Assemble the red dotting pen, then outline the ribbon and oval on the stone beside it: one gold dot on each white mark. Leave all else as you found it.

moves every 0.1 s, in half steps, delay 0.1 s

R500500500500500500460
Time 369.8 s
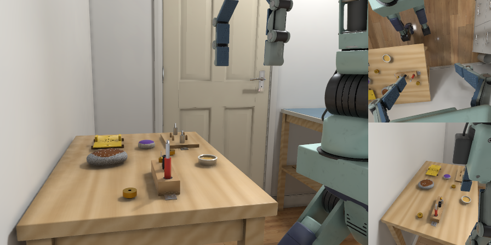C510 R523498370499600501535501406138e593425423

R493506508500492500460
R484516519500478500460
R465532538500458500460
R448548555500438500460
R438558568500428500460
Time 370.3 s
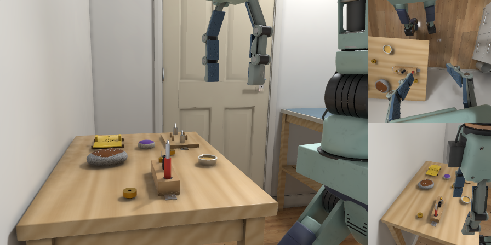C510 R516504377500600501562501421086e591425422

R435560571500422500460
R435560571499420502460
R435560571499420502473
R437558572499420502500
R438556568499424502500
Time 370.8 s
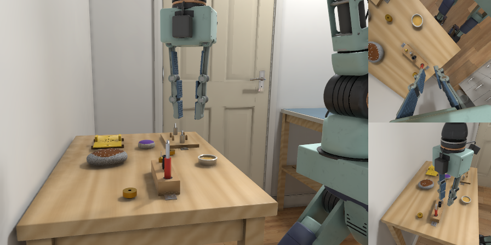C510 R498521397500600499599499484030e579428421

R448548559501434503500
R461534543502452501500
R478518522501474503500
R493506508501490503500
hold
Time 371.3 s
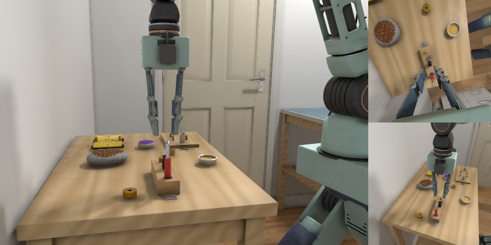C510 R489529407500600500598500521030e571431422

hold
hold
hold
hold
R500520500
R499542502
